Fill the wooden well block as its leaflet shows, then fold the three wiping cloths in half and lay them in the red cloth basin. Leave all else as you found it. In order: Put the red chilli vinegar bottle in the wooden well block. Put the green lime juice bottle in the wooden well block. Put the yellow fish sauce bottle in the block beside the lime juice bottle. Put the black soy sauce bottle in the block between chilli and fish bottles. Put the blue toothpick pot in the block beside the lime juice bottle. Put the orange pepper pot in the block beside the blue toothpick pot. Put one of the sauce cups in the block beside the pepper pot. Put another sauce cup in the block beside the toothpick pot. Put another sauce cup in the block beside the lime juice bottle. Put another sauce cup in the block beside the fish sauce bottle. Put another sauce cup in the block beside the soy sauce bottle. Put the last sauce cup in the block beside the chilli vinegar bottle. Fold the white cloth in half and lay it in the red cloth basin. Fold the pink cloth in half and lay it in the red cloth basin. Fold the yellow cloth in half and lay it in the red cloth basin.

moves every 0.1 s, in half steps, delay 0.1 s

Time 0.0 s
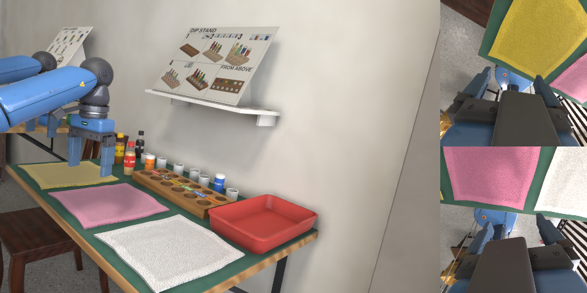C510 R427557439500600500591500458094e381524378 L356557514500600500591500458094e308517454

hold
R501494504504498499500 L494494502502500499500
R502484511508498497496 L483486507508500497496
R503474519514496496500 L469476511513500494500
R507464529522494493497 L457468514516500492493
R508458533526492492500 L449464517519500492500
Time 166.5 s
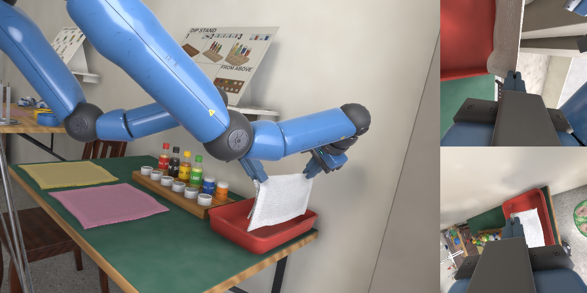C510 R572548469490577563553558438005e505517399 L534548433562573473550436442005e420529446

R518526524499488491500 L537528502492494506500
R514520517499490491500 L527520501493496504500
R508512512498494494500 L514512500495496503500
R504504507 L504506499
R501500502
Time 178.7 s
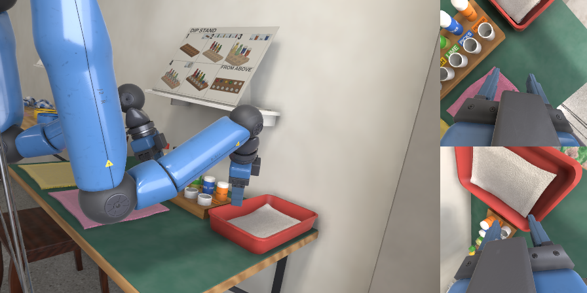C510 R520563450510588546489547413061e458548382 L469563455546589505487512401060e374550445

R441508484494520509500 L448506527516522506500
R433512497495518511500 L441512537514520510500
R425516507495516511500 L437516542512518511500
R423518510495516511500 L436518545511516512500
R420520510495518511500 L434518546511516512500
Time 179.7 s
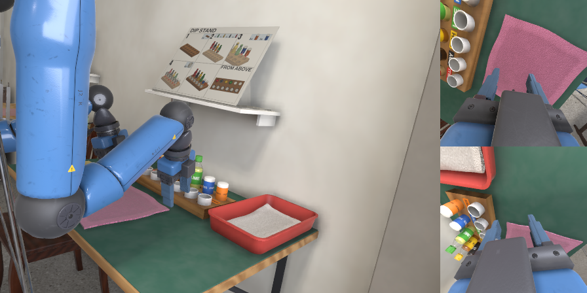C510 R479572450508594533451532419061e440550369 L435572477531594511450526418060e353550439

R417518512495518511500 L438518544510516515500
R418520514492520510500 L439518543510516515500
R421522512491520508500 L442520539506514516500
R429522509489516509500 L447524533501512516500
R448530501482512509500 L462530518495508518500
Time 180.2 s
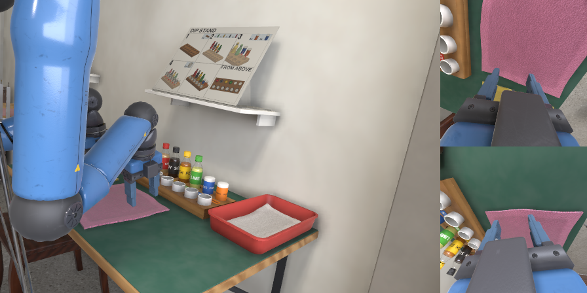C510 R457577453506597524434522428061e440550366 L419577488520597514435523428060e349549434

R468536495476508507500 L476536504490504521500
R484536491476504507500 L485536496486502522500
R492532491477502506500 L490530492486500519500
R494524492483500504500 L493522493490500514500
R496514493489500502500 L496514493494500509500
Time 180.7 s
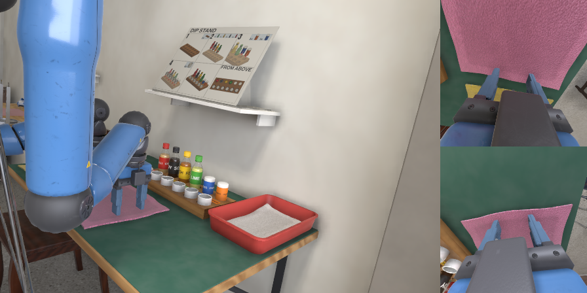C510 R450587452501600503430503429061e441550373 L413586489503600503430504429060e354550436

L497508495496500505500
hold
R500500500
hold
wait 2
R500504500 L500504500
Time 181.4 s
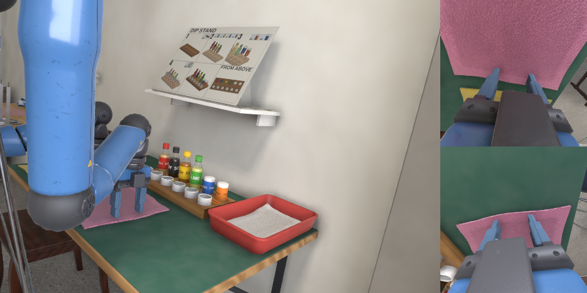C510 R450588451500600500429500429061e441550375 L412588488499600500430500429060e355550437

R500508500 L500508500501500497500
R500508500 L502510499
R500508500 L503510501
R500506500 L500508500
R502504499 L500504500
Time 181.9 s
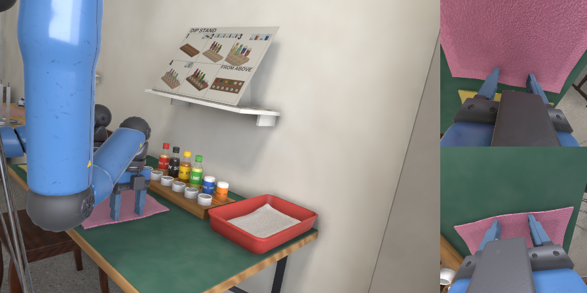C510 R450590451500600500429500429061e441550374 L413590488500600500430500429060e354550437

hold
R500504500
hold
hold
R502504499498500501494 L500504500500500500494
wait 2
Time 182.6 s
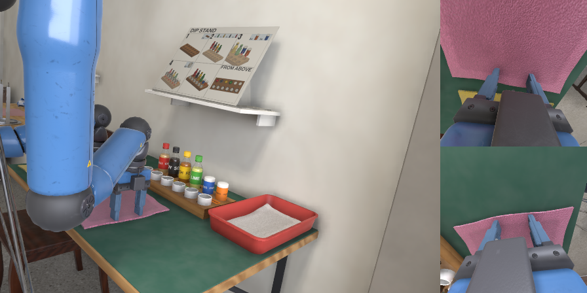C510 R450590451500600500430500429060e441550375 L413590488500600500430501429060e354550437

hold
R500504500500500500494 L501504502500500500494
hold
hold
hold
R499504498500500500495 L500504500500500500495
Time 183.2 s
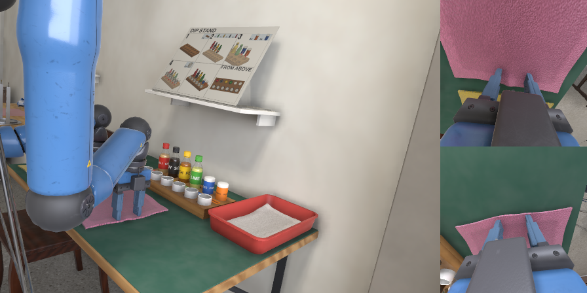C510 R450590451500600500429500429051e441550375 L413590488500600500430500429050e354550437

hold
hold
hold
R500504500497500499494 L500504500500500500494
hold
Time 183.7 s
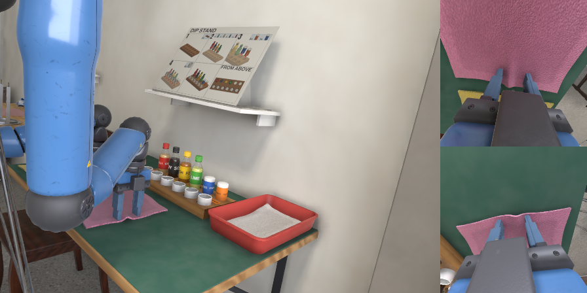C510 R450590451500600500429500429042e441550374 L413590488500600500430500429042e354550437

hold
hold
R500504500500498500494 L501504502500500500494
hold
hold
hold
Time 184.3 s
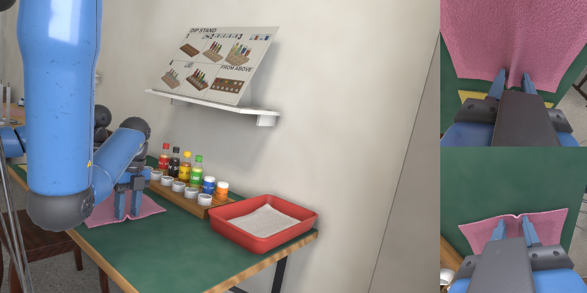C510 R450590451500600500430500429037e441550375 L413590488500600500430500429037e354550437

R502504499500500500495 L500504500500500500494
hold
hold
hold
R500506500498500501494 L500504500500500500495
hold
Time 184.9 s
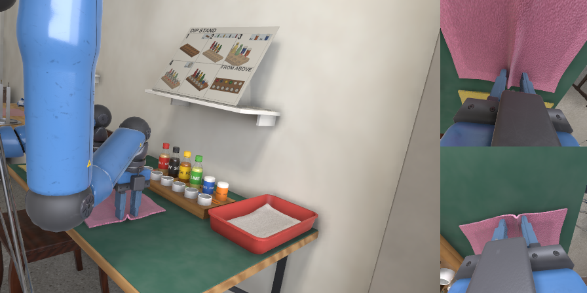C510 R450590451500600500430500429033e441550374 L413590488500600500430500429032e354550437

hold
R502504499500500500500
R502504499500500500494 L501504502500500500494
hold
hold
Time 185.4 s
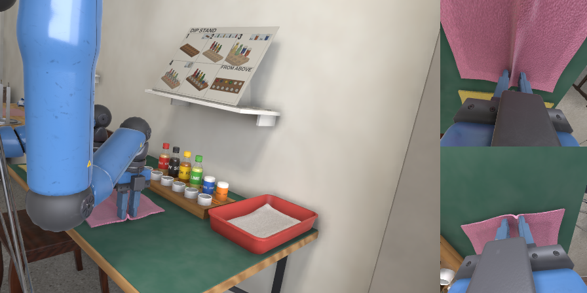C510 R450590451500600500430500429023e441550375 L413590488500600501430501429023e354550437

hold
R500506500500500500494 L500506500500500500494
hold
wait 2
R500506500498500501493 L500504500498500501493
hold
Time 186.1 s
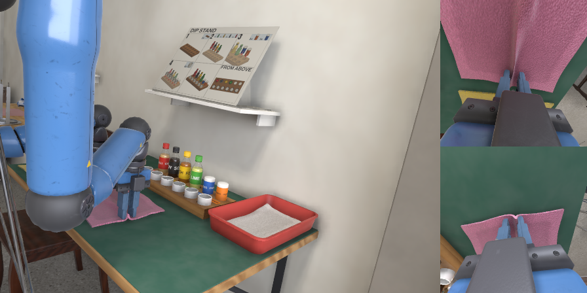C510 R450590451500600500430500429019e441550374 L413590488500600501430501429019e354550437

hold
hold
R502506499500500500493 L497506499500500500493
R502506499500500500493 L497506499500500500493
R503506501499500498495
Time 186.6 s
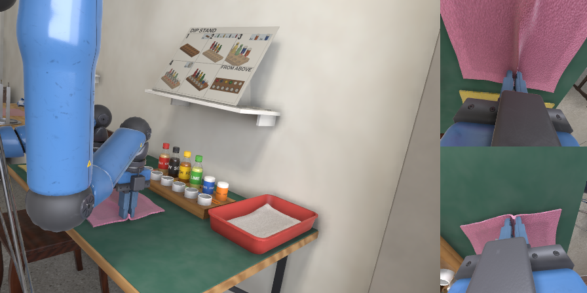C510 R450590451500600500430500429010e441550375 L413590488501600501430501429008e354550437

R503506501499500498495
hold
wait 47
R506488506507500496500 L501488502502500496500
R511468509514500493500 L504468507508500490500
R514446514522500490500 L511444512515500483500
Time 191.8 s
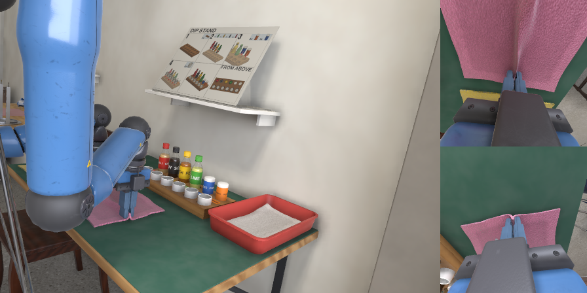C510 R450589452501600501430502429006e441550374 L413589489502600502430503429006e354550436

R517428518529500486500 L517426518519500478500
R519420521531498485500 L520418520521500477500
R521420524528498484490 L523420523521500477490
R527422526526498485500 L528422524521500477500
R535424524525496483500 L532426519516500477500
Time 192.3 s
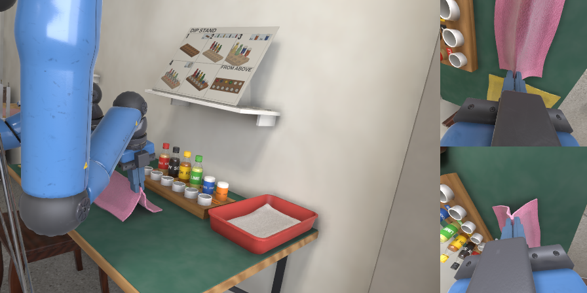C510 R455570457513596526432528432006e441550371 L418569493522596519433529432006e352550435

R550438510519494485500 L543438503510498479500
R563454494511492488500 L554454483504498481500
R572468481505492489500 L560466467498496482500
R575476476501492490500 L563476458493496486500
R577478475498492489500 L562480456491496487500
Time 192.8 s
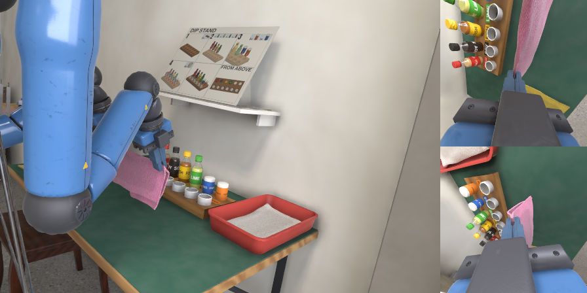C510 R469554458522589541441545433005e441550372 L431554492539588526441546433005e356550439

R577478475498492489500 L563480458491496487500
R576480474499492491500 L565480457491496487500
R576482474501492490500 L564480455489496488500
R575484476499488491500 L562482452487494487500
R577488478500486493500 L559486449484492487500
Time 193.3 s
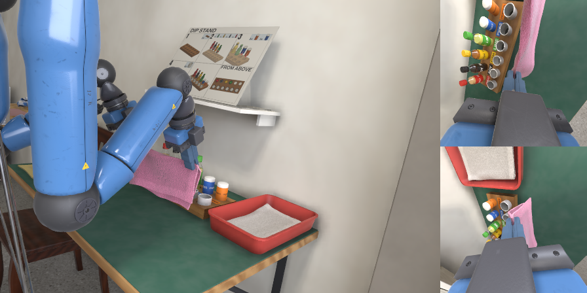C510 R491548451526587542451550428005e444550375 L448548480548585521450546427005e364550444

R578492480500484493500 L560492446481488489500
R578494480500480493500 L558496442477486491500
R578496480500480493500 L559496441476484489500
R576498481500480493500 L559496441475484491500
R574498482500480493500 L559498441473484492500
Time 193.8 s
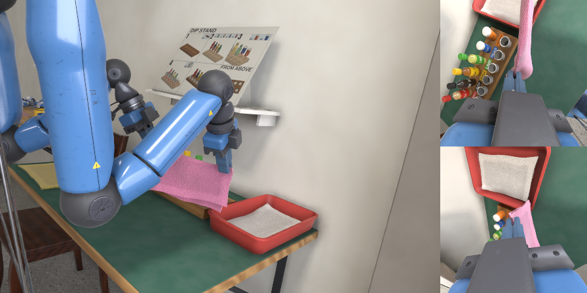C510 R512546445523585547467552422005e452549380 L465546465555583512464536414005e374550446

R572496481500482493500 L559496441473482492500
R568496483501482494500 L558496442473480492500
R567496485503482493500 L557498445473480492500
R564496484502482492500 L557498448471482493500
R559496485500484493500 L555496449471482496500
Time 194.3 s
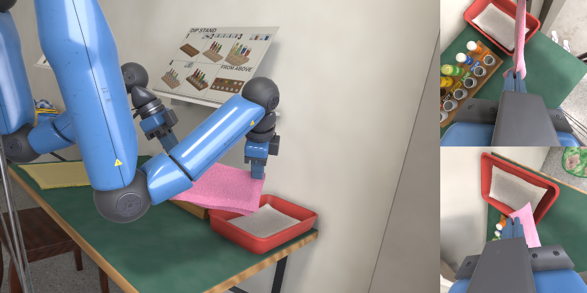C510 R532546440519583552485555418005e465546382 L482545448560580501482515403005e384548444

R555498490501484494500 L551496454472480497500
R551498497501484494500 L548498461473480496500
R546498508501484494500 L543498471472480497500
R539498519501482494500 L538498482471480500500
R534498530501482494500 L537498490472480502500
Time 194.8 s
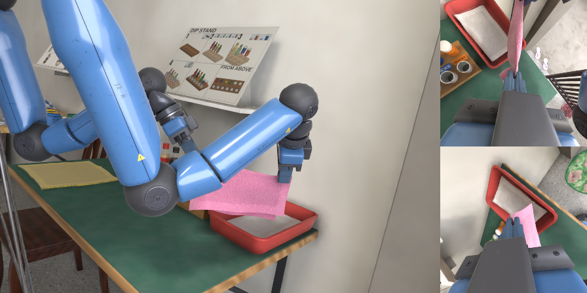C510 R547545439514582555501556417005e477542383 L496545436563577492501489401005e393545443

R532498534501482494500 L537500497473478503500
R532500537502480496500 L537500497473478503500
R530500538504480495500 L538498499473480503500
R531498539504480495500 L540500500473480503500
R531498539504478495500 L543500500473480503500
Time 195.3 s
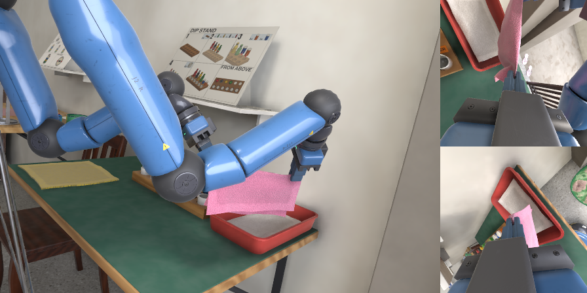C510 R556545448507581559518557420005e487536388 L507545434564576485521464409005e401541443

R532498541503476493500 L547498498472480504500
R532500544504476495500 L549500498472480504500
R533500546506476494500 L555500500473480506500
R534500547507476493500 L560500501473482506500
R535506549506476491500 L566508502473482506500
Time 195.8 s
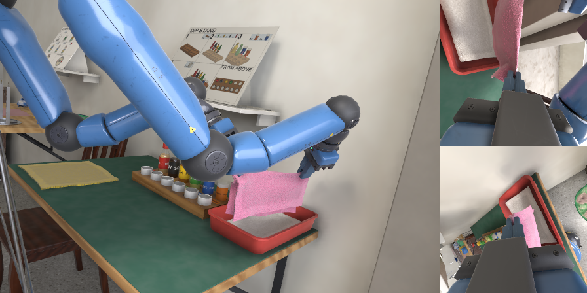C510 R565545460496578562538559429005e498525394 L521545433564574477539444427005e412536445

R534516552502474489500 L568518505475482509500
R531524547499478488500 L562524507479486509500
R524526537499482488500 L550526507486490507500
R517520525499488491500 L533522507492492506500
R510512515498492494500 L521512506495494503500
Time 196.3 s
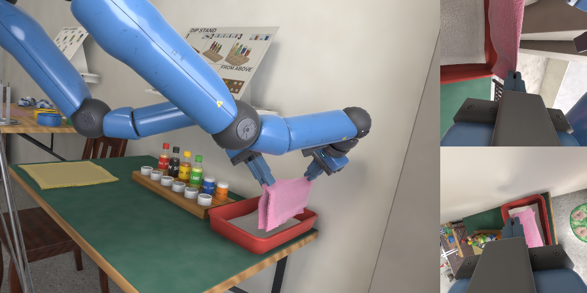C510 R574550473488578562558556441005e509510402 L539550434562573471552435445005e425525447

R504506507 L509506503497498502500
hold
R500498500502500499500
hold
hold
hold
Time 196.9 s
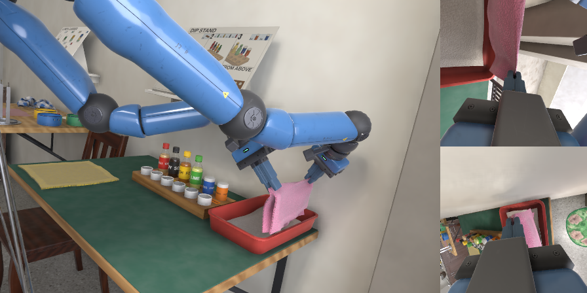C510 R575552475488578561562554443005e510507404 L542551434561574471555434449005e427522447

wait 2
R500506500 L495508503
R498512501 L492518503501502502500
R495520503502502499500 L492528506502500503500
R493528504 L491534508502500503500
R493532507501500497500 L489534509502500503500
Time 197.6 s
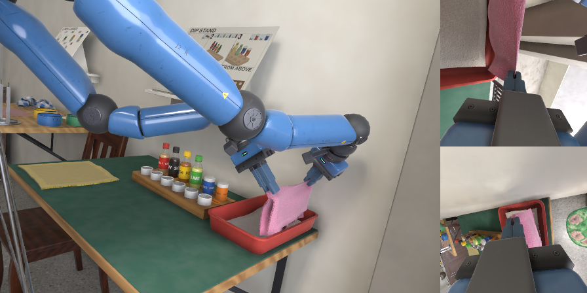C510 R575555475488578561561554443005e510507404 L541555435560575472556435448005e427523447

R491530508 L488532511502500503500
R489528512499500498500 L484530513503500505500
R484524516 L481528518504502507500
R482522517499502496500 L479526519504502507500
R482522517 L477526520506500508500
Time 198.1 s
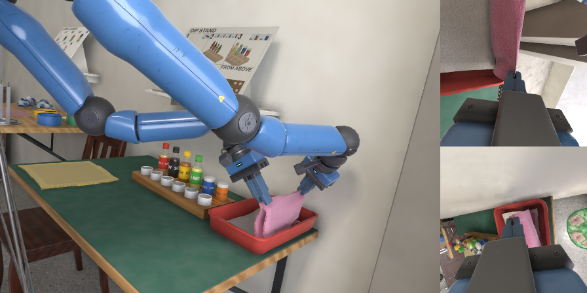C510 R572563478489579561562553442005e508510405 L538563437557578474558439446005e425525448

R482520519 L477524520506500508500
R482520519501500497500 L479524519504502507500
R481522518 L479524519504502507500
R482522517501502497500 L477524520506502508500
R483520518 L477524520506502508500
